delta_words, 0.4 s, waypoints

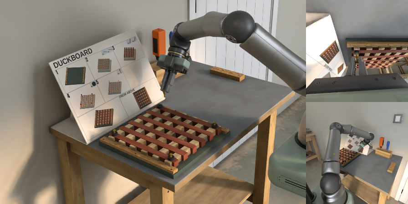R 18 801 1641, -33 78 -53, 85 0 -53, 8. Base. Camera 897, -2 46 89, 100 4 0

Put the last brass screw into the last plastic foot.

R left 17 down 11 near 24 tipnear 5 tipleft 3 close 7
